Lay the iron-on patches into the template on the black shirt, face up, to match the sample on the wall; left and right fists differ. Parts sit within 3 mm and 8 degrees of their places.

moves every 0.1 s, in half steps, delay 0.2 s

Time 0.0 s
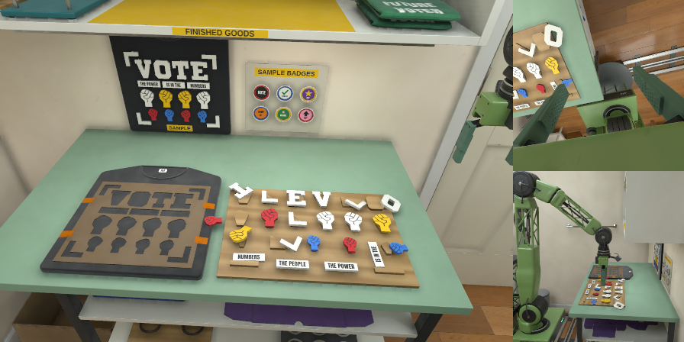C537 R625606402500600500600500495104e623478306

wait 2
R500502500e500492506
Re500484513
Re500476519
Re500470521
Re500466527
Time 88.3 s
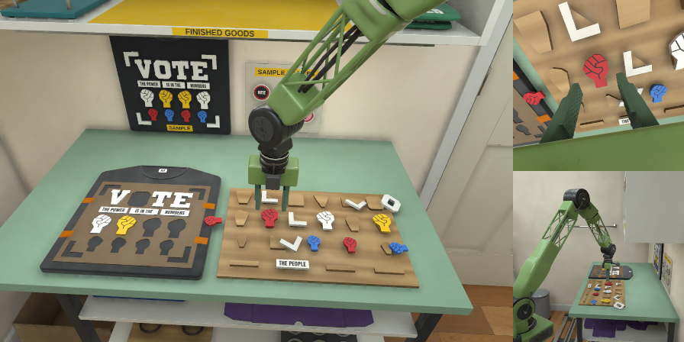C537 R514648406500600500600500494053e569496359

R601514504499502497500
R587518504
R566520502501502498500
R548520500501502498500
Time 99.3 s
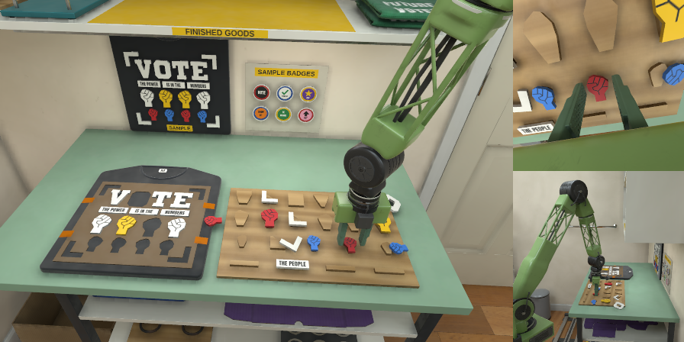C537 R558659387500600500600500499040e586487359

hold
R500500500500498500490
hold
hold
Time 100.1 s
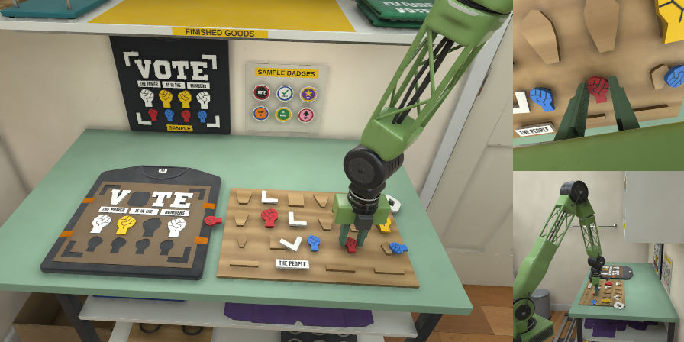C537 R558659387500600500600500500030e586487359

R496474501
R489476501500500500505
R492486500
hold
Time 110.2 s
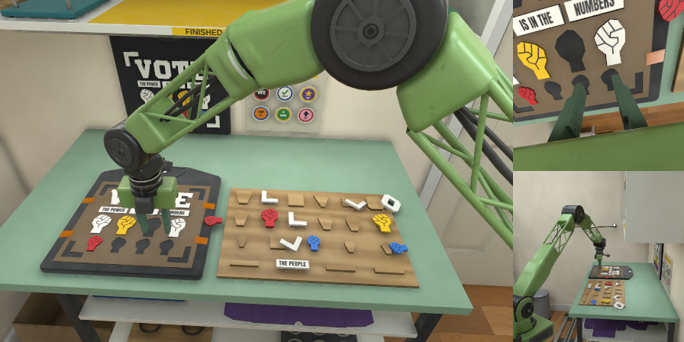C537 R451649387500600500600500499040e535517347

R608498502
R608500502
R608500502
R609500500
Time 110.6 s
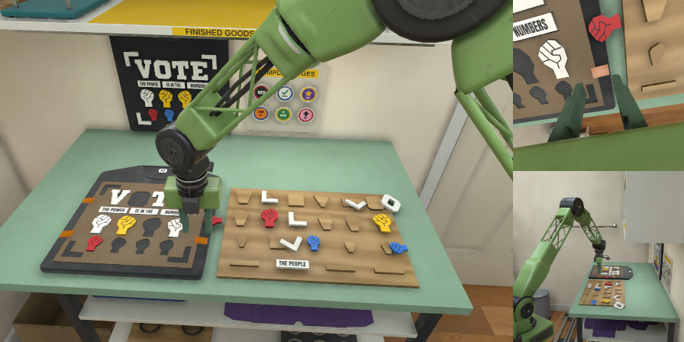C537 R474649387500600500600500499040e548506348

R609498500
R606500502
R608500502
R608500502
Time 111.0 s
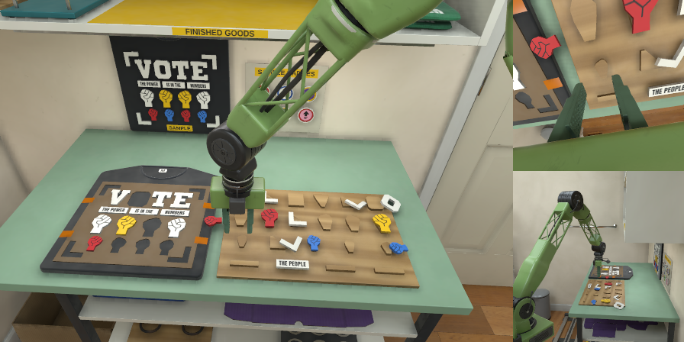C537 R495649387500600500600500499040e557499348

R608502502
R606508502
R594514500
R582518500
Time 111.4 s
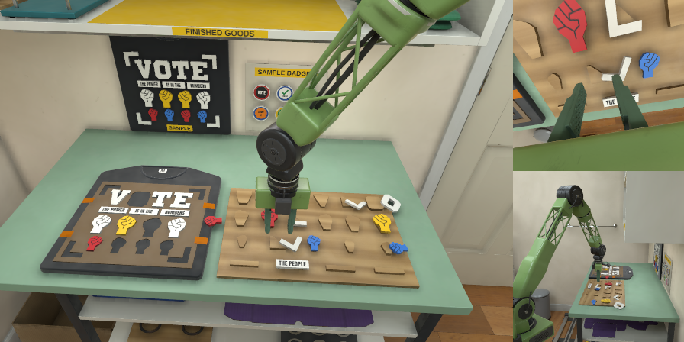C537 R521650388500600500600500499040e572490350

R563520501
R546518502
R525514501
R515510500
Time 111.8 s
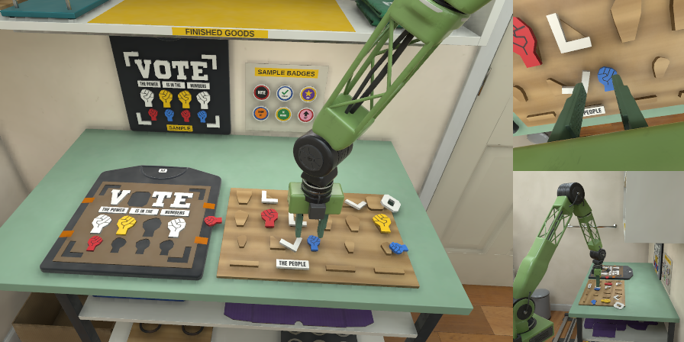C537 R534653388500600500600500499040e577489352

R506504500
R502502501
hold
hold
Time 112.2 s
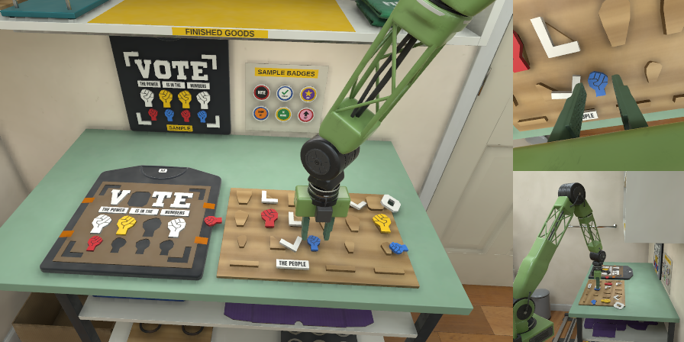C537 R537655388500600500600500499040e577489354

R500508500
R500514500
R500516500
R500514500
R500512500
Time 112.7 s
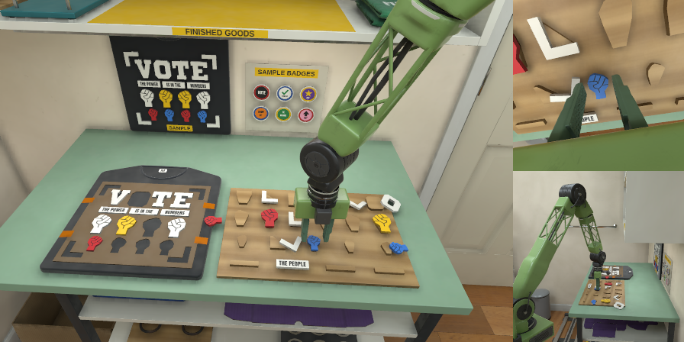C537 R537657388500600500600500499040e576490355

R500508500
hold
R500502500
R500500500500500500490
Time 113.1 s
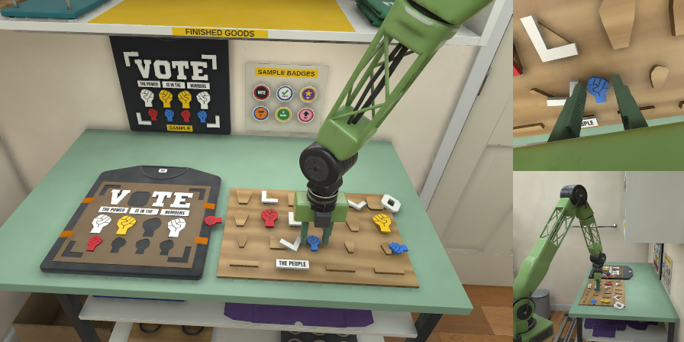C537 R537659388500600500600500499040e575491356

R500500500
hold
R500500500500500500497
R500498500
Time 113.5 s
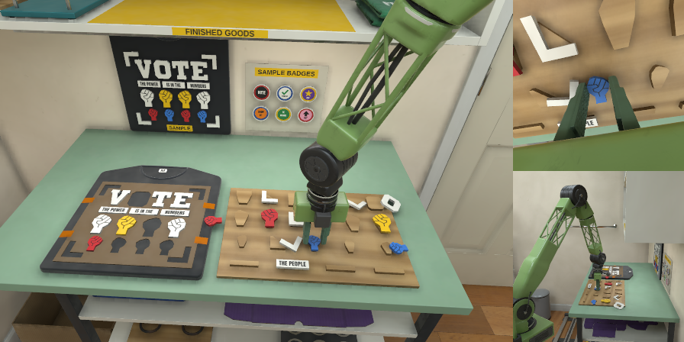C537 R537659388500600500600500499031e575491356

R500490500500500500490
R498480499
R494474498500500500505
R490476499
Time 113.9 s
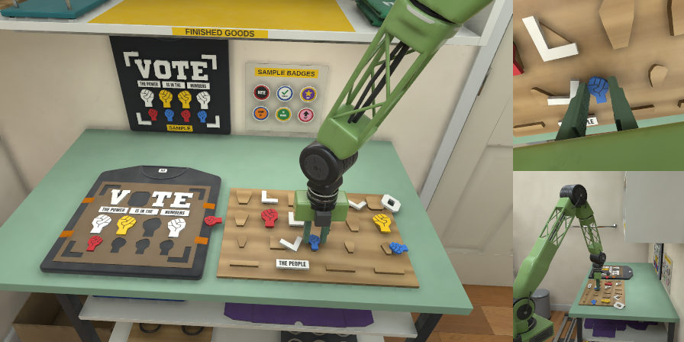C537 R537657388500600500600500499028e576490355

R491486501
R497494501
hold
R500500500500500500497
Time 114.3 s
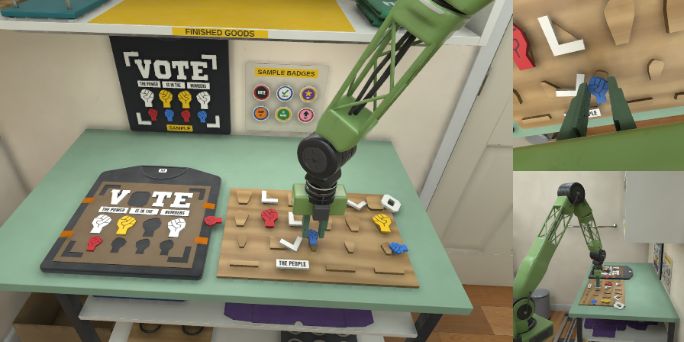C537 R535654388500600500600500499033e577489353

hold
R500500500
hold
hold
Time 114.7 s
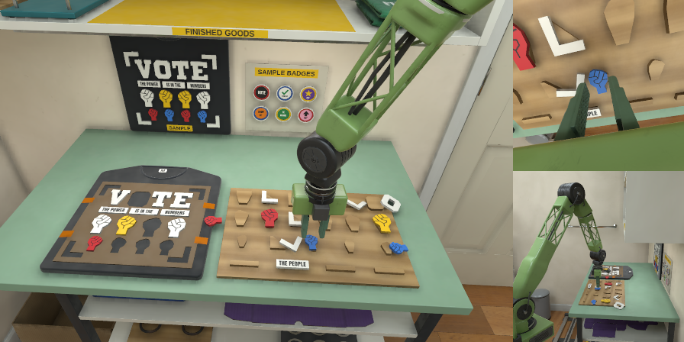C537 R535654388500600500600500499030e577489353

hold
hold
hold
R500500500500500500509
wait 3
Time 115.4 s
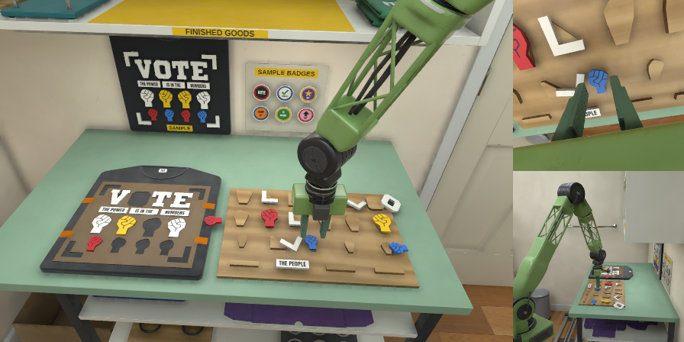C537 R535654388500600500600500499039e577489353

hold
R499502502500496500500
R501506503500488500500
R501510503500486500500
R501514503
R499516502
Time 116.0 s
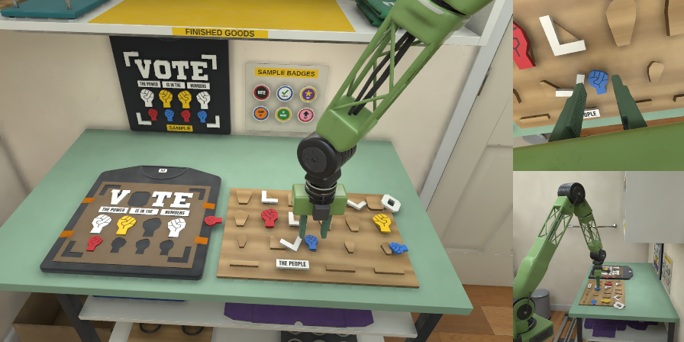C537 R535654389500600500600500505039e577489354

R500518500
R500518500
R500514500
R500508500
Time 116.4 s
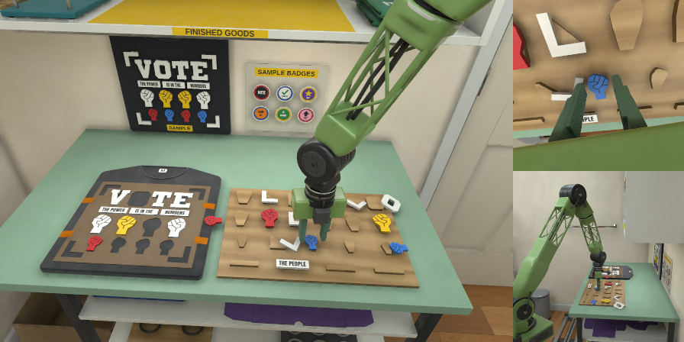C537 R536658389500600500600500507039e575491356

hold
hold
R500500500500498500491
hold
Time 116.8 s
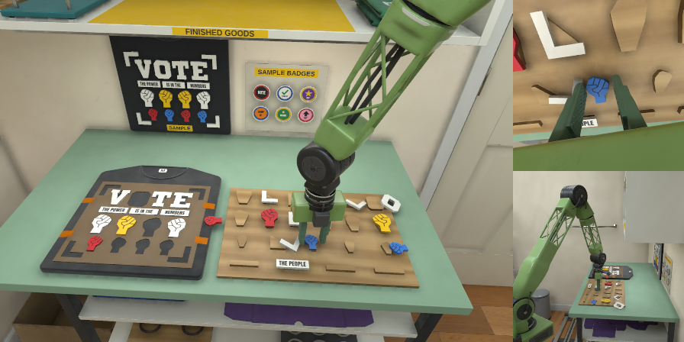C537 R535659389500600500600500507039e574492356

R500500500500500500500
hold
R500500500500500500497
hold
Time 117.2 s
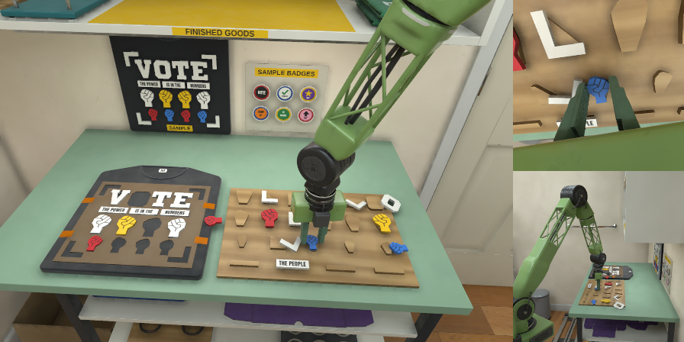C537 R535659389500600500600500507031e574492356

R500500500500500500490
R500494500500500500490
R500484500
R496476499500500500505
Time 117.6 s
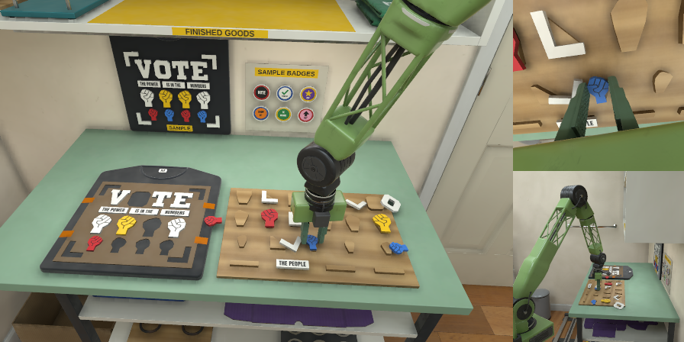C537 R535659389500600500600500507028e574492356

R492474500
R492482500
R496492501500500500497
hold
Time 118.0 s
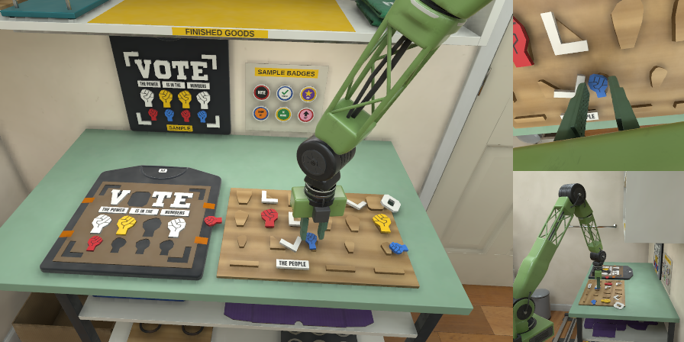C537 R534654389500600500600500507033e577489354

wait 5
R500500500500500500510
hold
hold
hold
hold
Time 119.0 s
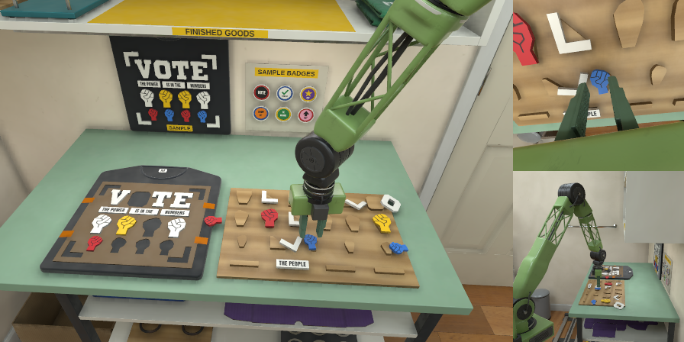C537 R534654389500600500600500507030e577489354

hold
hold
R504502501500496500500
R508506502500494500500
R506510502500494500500
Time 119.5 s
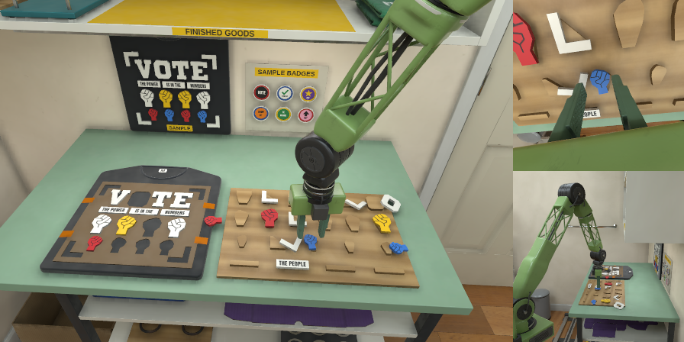C537 R534654389500600500600500508040e577489354

R502514501
R500516500
R500518500
R500516500
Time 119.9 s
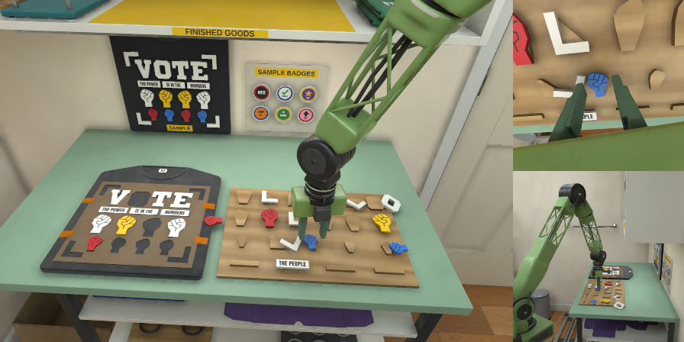C537 R535656389500600500599500511040e576491355

R500512500
hold
R500502500
R500502500500500500488
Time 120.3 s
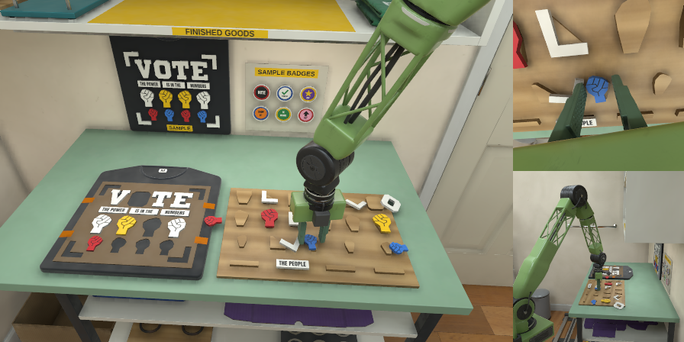C537 R535659389500600500599500511040e574492357

hold
hold
hold
R500498500
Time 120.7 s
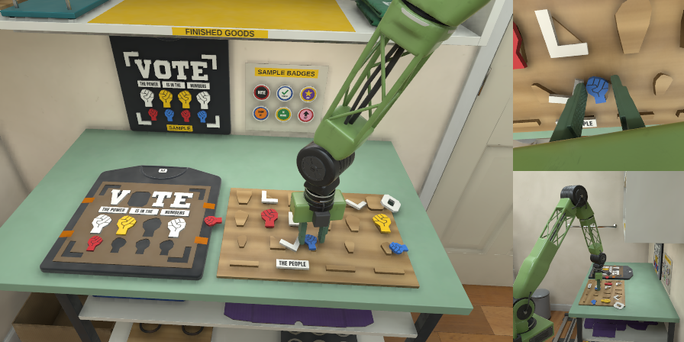C537 R535659389500600500599500511031e574492357

R500490500
R500480500
R496474501
R489476501
